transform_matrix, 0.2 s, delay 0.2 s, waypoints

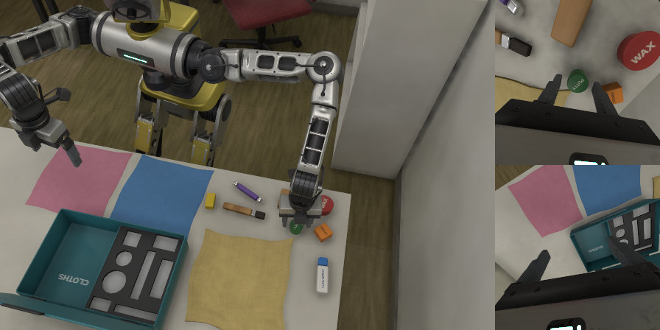R 458 -16 310, 0 0 -100, 0 100 0, 110. L 267 556 36, 0 0 -100, -35 94 0, 58. Base. Camera 833 647 1132, -52 -22 -82, -39 92 0
right matrix: -1.000 0.000 0.000 0.458 0.000 1.000 0.000 -0.016 0.000 0.000 -1.000 0.310; gripper: 0.110
left matrix: -0.936 -0.352 0.002 0.267 -0.352 0.936 -0.001 0.556 -0.002 -0.002 -1.000 0.036; gripper: 0.058
base: 0.000 0.000 0.000

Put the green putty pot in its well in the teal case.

left matrix: -0.936 -0.352 0.005 0.267 -0.352 0.936 -0.001 0.557 -0.004 -0.003 -1.000 0.027
